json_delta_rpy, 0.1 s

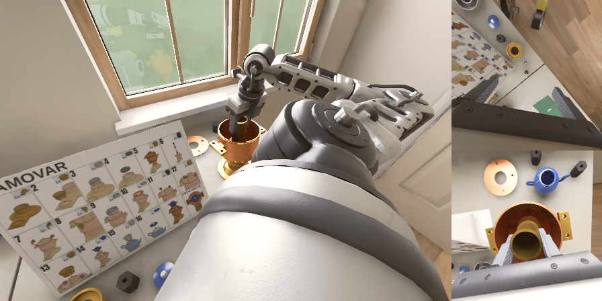R 222 -505 210, 22 -12 -97, -46 -89 0, 48. L 390 102 320, 0 0 -100, 0 100 0, 110. Base. Head -66 43. Camera 75 -76 527, 30 -66 -69, -91 -41 0

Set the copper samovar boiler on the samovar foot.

{"right": {"position": {"x": -0.3, "y": 0.0, "z": -2.2}, "grip": 0.34}}
